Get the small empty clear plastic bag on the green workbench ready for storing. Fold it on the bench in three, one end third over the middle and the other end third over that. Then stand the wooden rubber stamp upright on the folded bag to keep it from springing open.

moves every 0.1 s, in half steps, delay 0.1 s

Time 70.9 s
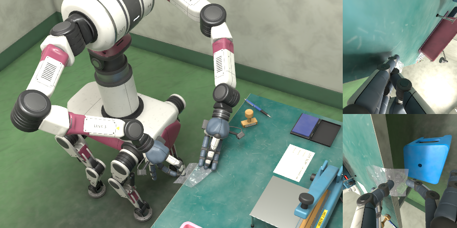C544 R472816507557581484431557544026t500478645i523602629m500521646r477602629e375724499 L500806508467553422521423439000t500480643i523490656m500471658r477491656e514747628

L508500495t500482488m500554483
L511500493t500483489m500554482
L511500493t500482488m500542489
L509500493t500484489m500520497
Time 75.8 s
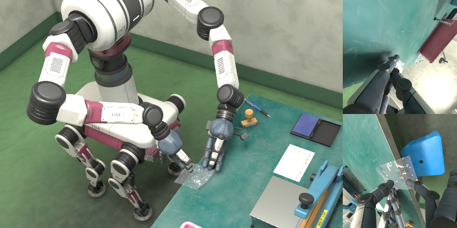C544 R480807505538590479445540573026t500478645i523602629m500521646r477602629e390717498 L503806506467553422521423439000t500480643i523490656m500471658r477491656e511749626

R534506499507518507500 Lt500482488m500553483
R528512500 Lt500484489m500554483
R520516502500502500500 Lt500482488m500554482
R510518503 Lt500483489m500532494
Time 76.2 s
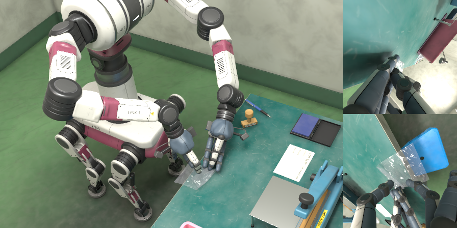C544 R488807504531593479454534582026t500478645i523602629m500521646r477602629e402716499 L503806506467553422520423439000t500480644i523490656m500471658r477491656e511749626

R502514500500500500500 Lt500482487m500516498
R500512500 Lt500484489m500514499
R500508500 Lt500484489m500518498
Lt500483488m500522498
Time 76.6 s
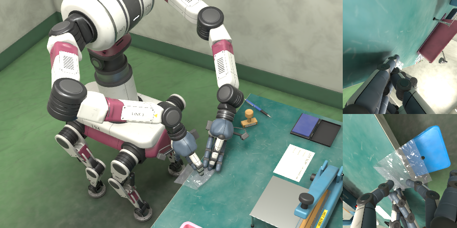C544 R489810505531593479454534582026t500478645i523602629m500521646r477602629e404717500 L503806506467553422520423439000t500479643i523490656m500468658r477491656e511749626

Rm500500501 Lt500485489m500525497
Lm500528496
Lm500530495
Lt500483488m500532494
Lt500483489m500535493
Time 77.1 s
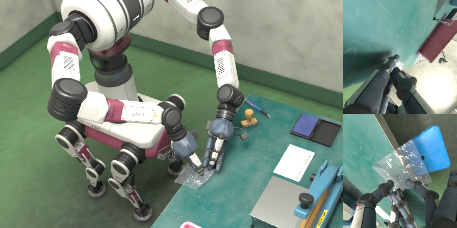C544 R489811505531593479454534582025t500478645i523602629m500520646r477602629e404717500 L503806506467553422520423439000t500480643i523490656m500470658r477491656e511749626

L500496500m500537492
R500504498 L498494500m500540491
Rm500501501 L498494500t500486490m500531495
Rm500502501 L496496502t500485490m500518498
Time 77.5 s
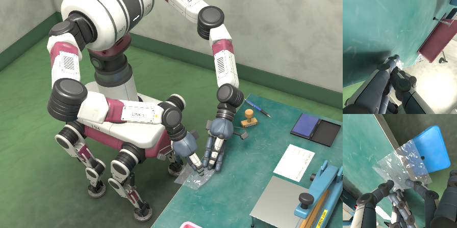C544 R489811505531593479454534582024t500478645i523602629m500520646r477602629e404717500 L503805506467553422520423439000t500479643i523490656m500470658r477491656e511749626

L494498503t500484489m500515499
L492500505t500483488m500514499
Rm500503501 L492500505t500486490
L492500503
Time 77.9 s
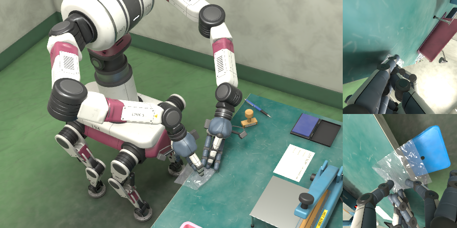C544 R489811505532593479454534582024t500478645i523602629m500519646r477602629e404717500 L501805507467553422520423439000t500476641i523490656m500465658r477491656e513748627

L494500503
L494500503
Rm500504501 L494502505
L492502505
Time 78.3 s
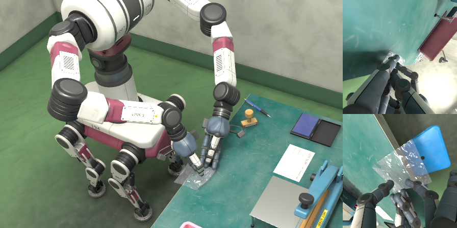C544 R489811505532593479454534582024t500478645i523602629m500519646r477602629e404717500 L500804508467553422520423439000t500476641i523490656m500465658r477491656e514747628

L494504503
Rm500504501
L498506500
Rm500504501 L498508500
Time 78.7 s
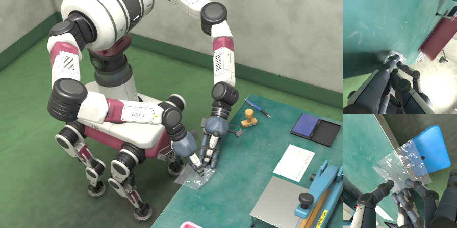C544 R489811505532593479454534582025t500478645i523602629m500520646r477602629e404717500 L499805509467553422520423439000t500476641i523490656m500465658r477491656e515746629

Lt500488490m500517500
Rm500505501 Lm500515500
Lt500488489
Lt500485486m500512500
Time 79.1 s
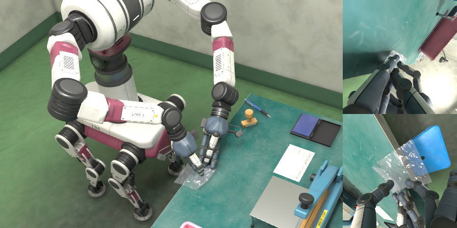C544 R489811505532593479454534582024t500478645i523602629m500520646r477602629e404717500 L499805509467553422520423439000t500478642i523490656m500467658r477491656e515746629

Rm500505502 L500502500t500484485m500519499
L500498502t500484486m500519499
L500488504t500483486m500520499
Rm500506502 L501476506t500484488
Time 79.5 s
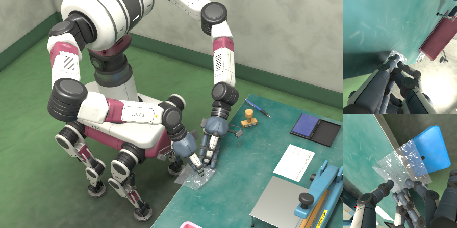C544 R489811505532593479454534582025t500478645i523602629m500520646r477602629e404717500 L498805509467553422520423439000t500480642i523490656m500468658r477491656e515746629

L505468508m500520498
L507464507t500483487
L512466501t500485487m500519499
L519476492
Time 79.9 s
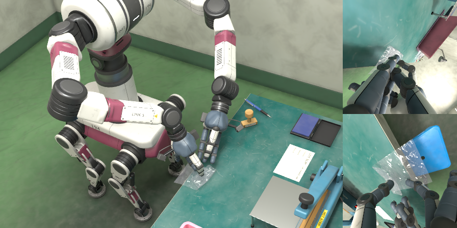C544 R489811505532593479454534582025t500478645i523602629m500520646r477602629e404717500 L499799511467553422520423439000t500479642i523490656m500468658r477491656e518740631

L521484484t500487487m500519499
L517492483t500486486m500518499
L511498489t500484485
Rm500506502 Lt500484484
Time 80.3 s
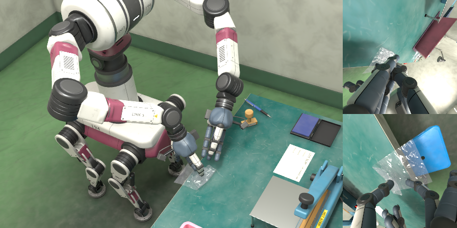C544 R489811505532593479454534582025t500478645i523602629m500520646r477602629e404717500 L503795508467553422520423439000t500481642i523490656m500469658r477491656e517739629

L502500498t500486486m500516499
Lt500484484m500515499
Lt500486485
Lt500484484m500514499
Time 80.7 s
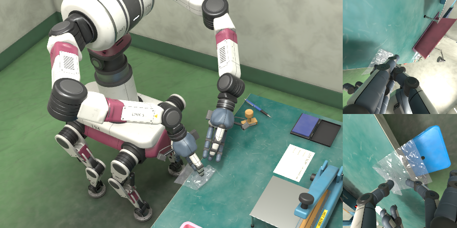C544 R489811504532593479454534582025t500478645i523602629m500520647r477602629e404717500 L504795508467553422520423439000t500482641i523490656m500469658r477491656e517740629

Lm500513499
Lt500484485m500508500
Lt500485486
Lm500507499
Lm500507500
Lt500485488m500512499
L500504498m500507499
L501510494m500512498
L503516490m500508499
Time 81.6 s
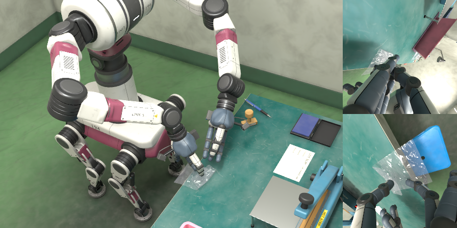C544 R489811504532593479454534582025t500478645i523602629m500520647r477602629e404717500 L504796507467553422520423439000t500484641i523490656m500470658r477491656e516740628

L503522486m500508498
Rm500507502 L501524486t500485489
L501522490t500486489m500505498
L501518494m500505499
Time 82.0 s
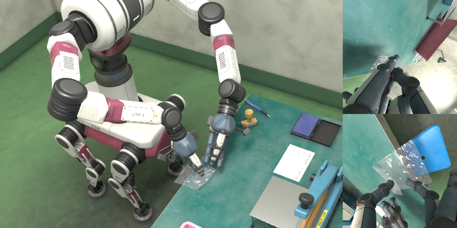C544 R489811504532593479454534582025t500478645i523602629m500520647r477602629e404717500 L504800505467553422520423439000t500479639i523490656m500470657r477491656e512744625

L502514498t500490491m500508500e488518499
L500512500t500490491m500509500
L500512500t500491492m500510500
L500510500t500493493
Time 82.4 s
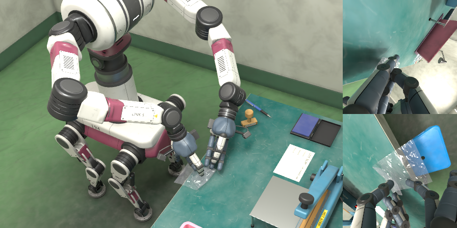C544 R489811504532593479454534582025t500478645i523602629m500520647r477602629e404717500 L504803505467553422520423439000t500477637i523490656m500467657r477491656e510748625

L500506500t500489491m500511499
Lt500487491m500512499
L500502498t500488492m500513499
Lt500485489m500514500
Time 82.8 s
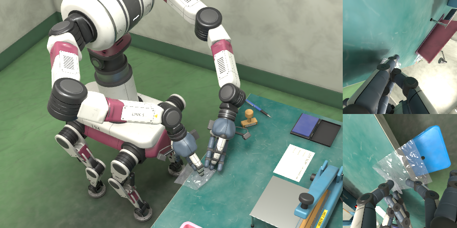C544 R489811504532593479454534582025t500478645i523602629m500520647r477602629e404717500 L504804505467553422520423439000t500476638i523490656m500467657r477491656e509748624

Lt500487492m500516499
L502500500t500487491m500517499
Lt500489492
Lt500489492
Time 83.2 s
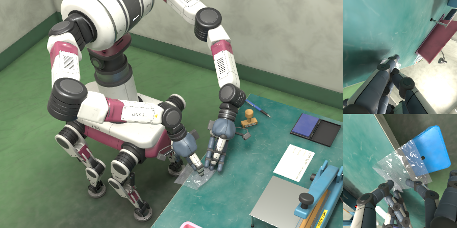C544 R489811504532593479454534582025t500478645i523602629m500520647r477602629e404717500 L504804504467553422520423439000t500474639i523490656m500464657r477491656e509749624

R500500500 Lt500490493
R498496500t500497500m500511502 Lt500489492
R498488498500498500500t500496500m500512501 Lt500489492
R498484498502494500500t500496500 Lt500490493m500519499
R500486496504484502500m500502499e488494499 Lm500520499
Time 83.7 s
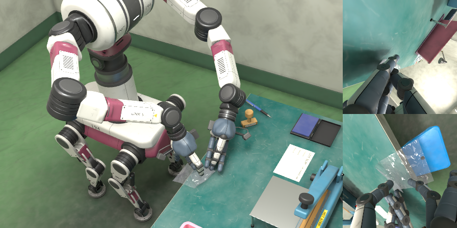C544 R489809504532593479454534582034t500476645i523602629m500528648r477602629e403716500 L504804504467553422520423439000t500474639i523490656m500464657r477491656e509749624

R501492492504474504500m500495499e488498499
R501496490505466506500m500494499e492498499
R501498492505464506500e494500499
R501498492505464506500
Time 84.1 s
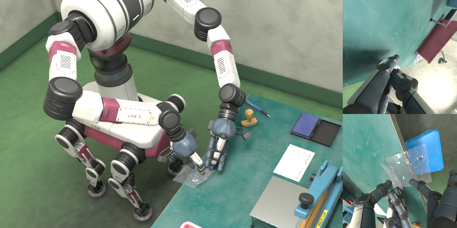C544 R489807503532594488439530573037t500473645i523602629m500528647r477602629e401715499 L505804504467553422520423439000t500473639i523490656m500463657r477491656e508748624

R499500492505462506500
R501500490507462507500m500499500
R501500490507464507500
R501502492505468506500
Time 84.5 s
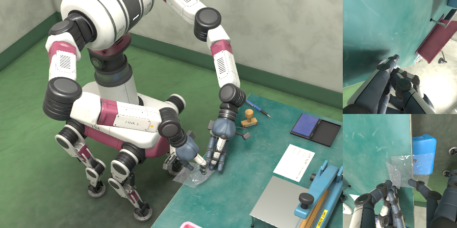C544 R489807502529596500420524555035t500473645i523602629m500526647r477602629e401716499 L505804504467553422520423439000t500473639i523490656m500463657r477491656e508749624

R500504496504474504500
R500510498502484502500
R500514498
R500516500
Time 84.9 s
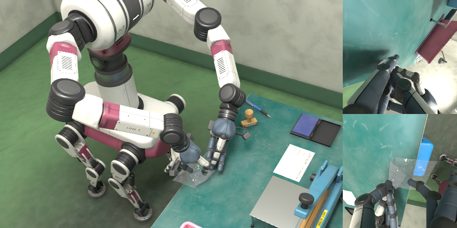C544 R489808501525597509410519540034t500473645i523602629m500525647r477602629e403717500 L505804504467553422520423439000t500473639i523490656m500463657r477491656e508749624

R500516500
R500512500
R500508500
R500506500
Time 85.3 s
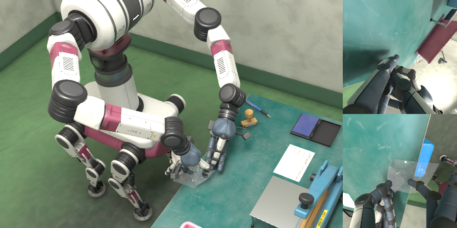C544 R489811501525597509410519540034t500473645i523602629m500525647r477602629e404719500 L505804504467553422520423439000t500473639i523490656m500463657r477491656e508749624

hold
hold
hold
hold
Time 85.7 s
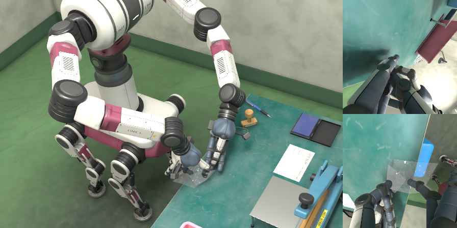C544 R489811501524597509410519540034t500473645i523602629m500524646r477602629e404719500 L504804505467553422520423439000t500473639i523490656m500463657r477491656e508749624

hold
Rm500501501
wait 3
R500504500t500502500m500498500 L498498502
R498504500t500507498i500497502m500490498r500497502 L494496503
R498504500t500514496i500494505m500480494r500494505 L494496503
R496502500498500498500t500521492i500494505m500471487r500494505 L494496501
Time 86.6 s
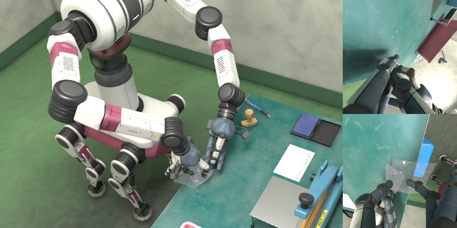C544 R489811501524597509410519540025t500477644i523600631m500519645r477600631e404719500 L504803505467553422520423439000t500473639i523490656m500463657r477491656e509748625

R496500502t500518494i500494505m500477490r500494505 L492498503
R496500502t500508498i500494505m500494499r500494505 L492500505
R498500502t500500502i500493505m500505504r500493505 L494500503
R498500502500500498500t500498502m500508505e490506497 L494500503
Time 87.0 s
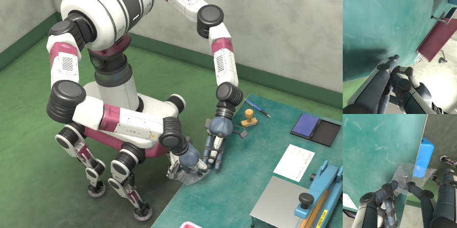C544 R488812501525596508410520540000t500487642i523594637m500504640r477594637e403719499 L502803506467553422520423439000t500473639i523490656m500463657r477491656e511747626

R496500502498500498500t500497502i500499500m500508504r500499500 L492500503
R496502502498500498500t500496502i500508494m500507503r500508494 L492500503
R498500502t500496502i500512491m500506503r500512491 L492498503
R496502502500500498500i500511492m500503501r500511492 L492500503
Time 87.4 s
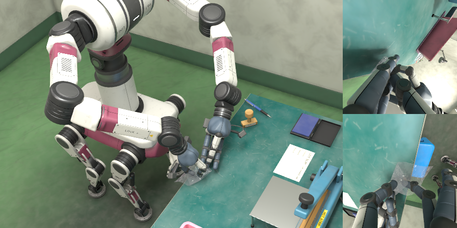C544 R487812501527596507411522539010t500485644i523594636m500513645r477594636e401719499 L501803506467553422520423439000t500473639i523490656m500463657r477491656e513746627

R496502502500500498500t500502500i500504496m500496499r500504496 L494502503
R496502502498500498500t500507498i500498502m500490496r500498502 L494502503
Rt500508497i500494505m500489496r500494505
Rt500506498i500494505m500493498r500494505
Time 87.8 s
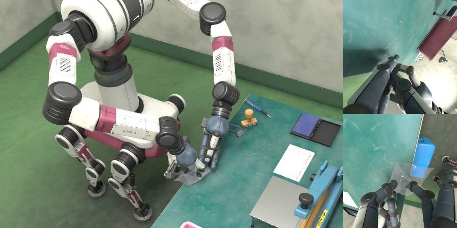C544 R486812502528596506411524539003t500487644i523598633m500508644r477598633e400719499 L499803507467553422520423439000t500473639i523490656m500463657r477491656e513746627

Rt500502500i500494505m500499501r500494505
Rt500501500i500496503m500501501r500496503
Ri500499500m500502501r500499500
Rt500500501i500502498m500502501r500502498
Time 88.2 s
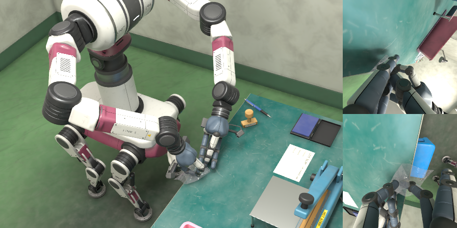C544 R486812502528596506411524539000t500489643i523592638m500506644r477592638e400719499 L499803507467553422520423439000t500473639i523490656m500463657r477491656e514745627

Rt500499501m500502501
Ri500501499m500502501r500501499
Ri500502499m500502501r500502499
Ri500503498r500503498
Ri500503498r500503498
Rt500501500i500503498m500498500r500503498
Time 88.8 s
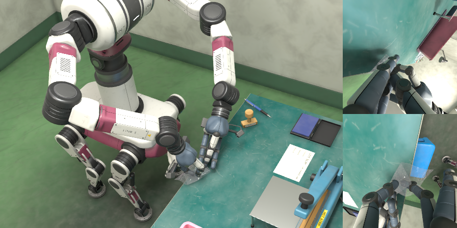C544 R486812502528596506411524539003t500488644i523596635m500509646r477596635e400719499 L499803507467553422520423439000t500473639i523490656m500463657r477491656e514746627

Rt500504498i500501499m500493497r500501499
R500498500t500507497i500497502m500489495r500497502
Ri500495504r500495504
Ri500496503r500496503
Ri500498502r500498502
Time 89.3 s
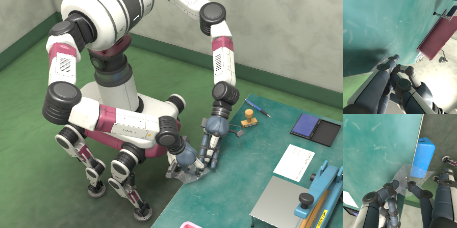C544 R487811502528596506411524539000t500490644i523592638m500507645r477592638e399719499 L499803507467553422520423439000t500473639i523490656m500463657r477491656e514746627

Ri500498501r500498501
Ri500498501r500498501
hold
hold
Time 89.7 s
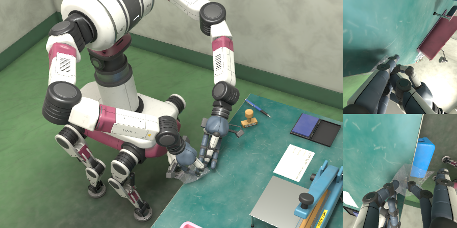C544 R486811502528596506411524539000t500490644i523587641m500507645r477587641e399719499 L499803507467553422520423439000t500473639i523490656m500463657r477491656e514746627

hold
L496498506498502496500
L491496511495506492500
L487496517493512483500
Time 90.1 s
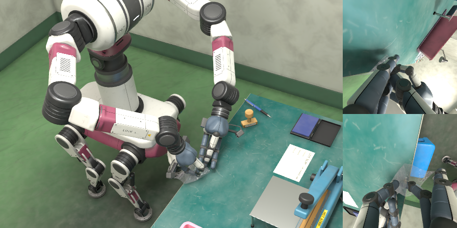C544 R486812502528596506411524539000t500490644i523585643m500507645r477585643e399719499 L499803507467553422519423439000t500473639i523490656m500463657r477491656e514745628

L482498519490516477500
L478500518488518473500
L477502516488520471500
L479504514488520473500
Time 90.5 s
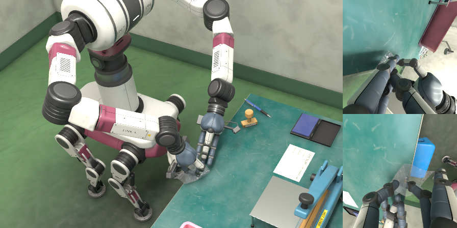C544 R486812502528596506411524539000t500490644i523585643m500507645r477585643e399719499 L495802511467553422501417444000t500473639i523490656m500463657r477491656e518743631

L481506512490516477500
L487512509495510486500
L494514503499504494500t500492493m500520500
L498514500t500492492
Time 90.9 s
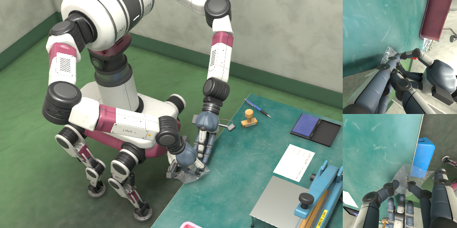C544 R487811502528596506411524539000t500490644i523585643m500507645r477585643e399719499 L491804514467553422481415451000t500473639i523490656m500463657r477491656e519742632

L498512500500502500500m500521500
L498512500t500488491
Lm500521499
Lt500485490m500525497
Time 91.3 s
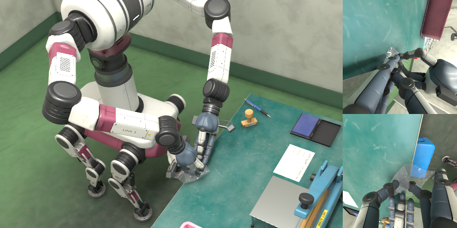C544 R486811502528596506411524539000t500490644i523585643m500507645r477585643e400719499 L491805514467553422479415451000t500478642i523490656m500467658r477491656e519743632

Lt500486491m500527497
Rt500507498m500491496 Lt500486490m500530496
R500498498500504498500m500490496 L498506498t500487491m500533495
R500496498500508498500t500507497 Lt500488492m500535494
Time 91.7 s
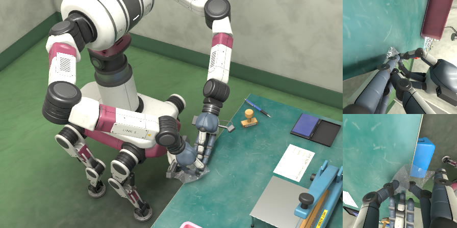C544 R486811502528596506411524539000t500490644i523585643m500507645r477585643e400719499 L491805514467553422479415451000t500478642i523490656m500468658r477491656e519743632

R502490498500512498500t500507497m500489495 Lm500538493
R504486496500516500500 Lm500540492
R506482495500516500500t500507497 Lm500543490
R509480493502514504500m500487494 Lm500545489
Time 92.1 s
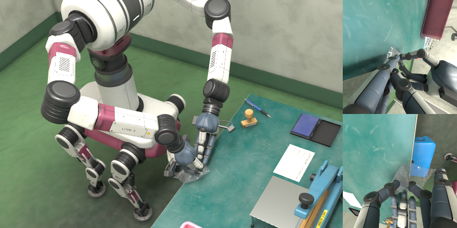C544 R486810502529596504415524547000t500492643i523585643m500508646r477585643e399718499 L491805514467553422479415451000t500478643i523490656m500469658r477491656e519743632

R511480491505510508500 Lm500547488
R515480489507504513500m500483492 Lm500550486
R515480489509502513500m500481491 Lm500552485
R517480489509500513500t500502500 Lm500554483
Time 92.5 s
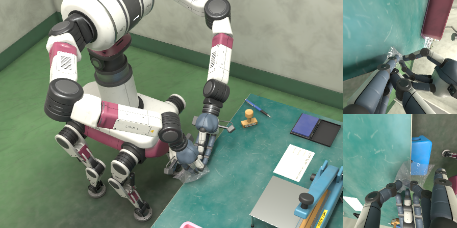C544 R487808501523597505417517553000t500497641i523585643m500514649r477585643e402716499 L491805514467553422479415451000t500478643i523490656m500469658r477491656e519744632

R517482491507500511500t500495504i500518486m500493497r500518486 Lm500556482
R515484493505500506500t500497504
R510486497t500499503 Lm500556481
Rt500502501
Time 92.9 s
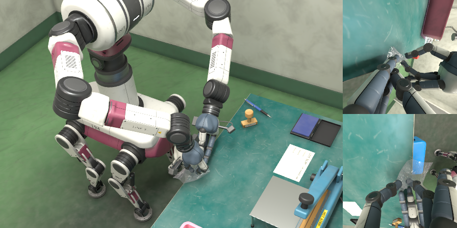C544 R489806499515598510416507554010t500495644i523594637m500522651r477594636e408716500 L491806514467553422479415451000t500479643i523490656m500470658r477491656e519744632

R506488501t500504501
Rt500502499i500504496m500481494r500504496
Rt500505497i500502499m500475491r500501499 Lm500526496
Rt500507495i500498502m500470488r500498502 Lm500520498
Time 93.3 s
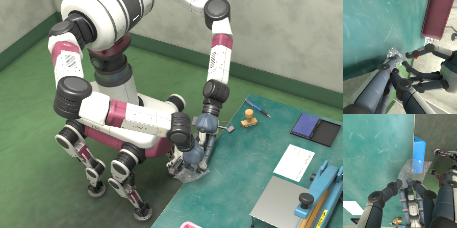C544 R489805499515598511416507554008t500497645i523598633m500523651r477598633e408716501 L491806514467553422479415451000t500479643i523490656m500471658r477491656e518744632

Ri500495504r500496503 Lm500523497
R502500498500500500500t500504498i500493505r500495504 L500502500m500527496
Ri500494505r500495504 Lm500530496
Ri500495503m500475490r500495503 Lm500532495
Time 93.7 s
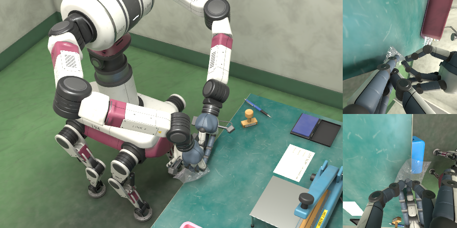C544 R488806500515598511416506554000t500503641i523594636m500518649r477594637e408716500 L491805514467553422479415452000t500478642i523490656m500468658r477491656e518744632

R506498497i500495503r500497502 Lm500535494
Ri500495503 Lm500537493
R508496497i500494503r500502499 Lm500540492
R512494495i500495503 L502502500m500542491
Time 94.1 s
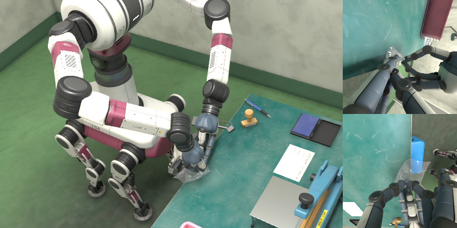C544 R488806500514598511416506555000t500502641i523588641m500517649r477587642e408716501 L491805514467553422479415451000t500478642i523490656m500469658r477491656e518744632

R517490493498498496500i500496502 Lm500545489
R517490493i500496502 Lm500547488
R514492495 Lm500549487
Ri500497501 Lm500551485
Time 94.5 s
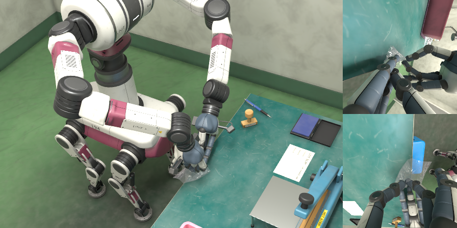C544 R489805499515598511416507554000t500504641i523582644m500520650r477589640e408716501 L491805514467553422479415451000t500478643i523490656m500469658r477491656e518744632

Lm500541491
Ri500498501 Lm500521498
R510496499497502494500 Lm500515499
R506496501493502489500
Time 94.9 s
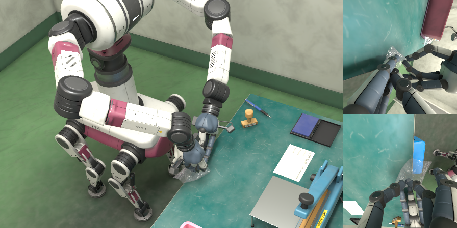C544 R489805499515598511416507554000t500504641i523579645m500520650r477589640e408716501 L491805514467553422479415451000t500478643i523490656m500468658r477491656e518744632

R502498502489500483500i500499500 Lm500519499
R498500504488498479500 Lm500522498
R495500508488500479500 Lm500524498
R493502507488500481500 Lm500526497
